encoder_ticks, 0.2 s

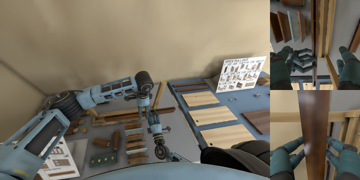R joints -29 30 -39 108 -108 -51 -60, 379 -168 889, 100 -1 0, 0 0 -100, 42, tips 18 -28 131, 19 30 131, -19 30 131, -19 -28 131. L joints 71 0 -81 89 -111 97 84, 386 -94 984, 2 -1 -100, 100 -2 2, 112, tips 19 65 131, 19 -65 131, -19 -65 131, -19 65 131. Torso joints 771. Base. Camera 129 -13 1467, 63 -10 -77, -16 -99 0
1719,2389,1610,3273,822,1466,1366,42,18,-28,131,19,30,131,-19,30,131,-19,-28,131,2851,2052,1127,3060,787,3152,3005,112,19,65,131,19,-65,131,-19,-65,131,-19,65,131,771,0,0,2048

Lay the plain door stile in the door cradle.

1719,2389,1609,3274,822,1465,1369,27,18,-3,123,19,-13,110,-19,-13,110,-19,12,111,2840,2054,1117,3056,778,3141,3009,91,19,53,131,19,-53,131,-19,-53,131,-19,53,131,771,0,0,2048
